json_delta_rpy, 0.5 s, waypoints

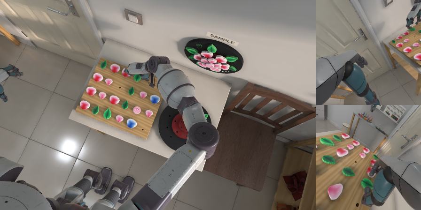R 700 8 54, 0 0 -100, -3 100 0, 25, tips 24 26 134, 25 90 135, 8 54 93. L 380 522 235, 1 0 -100, -100 0 -1, 119, tips 22 14 152, 30 -130 154, 6 -130 154. Base. Camera 288 -267 1412, 21 8 -97, 36 -93 0

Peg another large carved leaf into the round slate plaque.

{"right": {"position": {"x": 0.2, "y": 7.3, "z": -14.9}, "rotation": {"roll": 0.0, "pitch": 0.0, "yaw": 1.0}, "thumb": {"thumb_x": 0.1, "thumb_y": -0.7, "thumb_z": -0.1}, "index": {"index_x": -0.1, "index_y": 0.0, "index_z": -0.1}, "middle": {"middle_x": 0.0, "middle_y": 0.0, "middle_z": 0.1}}, "left": {"position": {"x": -0.7, "y": -0.8, "z": 0.3}, "rotation": {"roll": 0.0, "pitch": -0.1, "yaw": 0.0}}}
